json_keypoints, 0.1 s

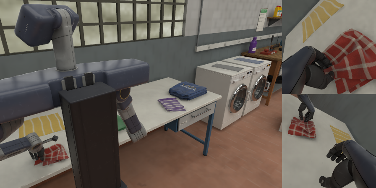R 450 -248 933, 10 14 -98, 58 80 17, 51, tips 15 14 124, 21 80 125, 4 80 125, -12 81 122, -27 82 109. L 463 83 819, 2 0 -100, -99 15 -2, 2, tips 16 -42 121, 21 -58 124, 4 -60 125, -12 -57 121, -27 -59 110. Base. Camera -585 196 1611, 71 -58 -40, -63 -77 0
{"right": {"points": [437.4, -264.8, 1051.1, 429.2, -276.4, 926.8, 470.3, -219.7, 939.1], "thumb": [14.8, 13.8, 124.4], "index": [20.7, 80.0, 125.0], "middle": [4.4, 79.9, 125.4], "ring": [-12.4, 80.5, 121.7], "little": [-27.2, 82.5, 109.2]}, "left": {"points": [460.1, 83.9, 938.5, 451.8, 85.1, 818.3, 473.8, 81.7, 818.8], "thumb": [15.9, -41.8, 121.3], "index": [21.2, -57.8, 123.9], "middle": [4.2, -60.2, 124.5], "ring": [-12.1, -56.9, 121.4], "little": [-27.4, -59.2, 109.5]}, "base": [0.0, 0.0, 0.000]}

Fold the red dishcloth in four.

{"right": {"points": [437.5, -264.9, 1051.1, 429.2, -276.5, 926.7, 470.4, -219.6, 939.1], "thumb": [14.8, 13.7, 124.3], "index": [20.7, 79.8, 125.0], "middle": [4.4, 79.3, 125.3], "ring": [-12.4, 80.4, 121.7], "little": [-27.1, 82.2, 109.1]}, "left": {"points": [460.2, 84.0, 938.2, 453.0, 85.0, 818.0, 472.8, 81.9, 818.5], "thumb": [15.9, -47.3, 120.1], "index": [20.7, -51.8, 122.7], "middle": [4.1, -57.2, 123.5], "ring": [-12.1, -55.4, 121.5], "little": [-27.4, -56.7, 109.5]}, "base": [0.0, 0.1, 0.000]}
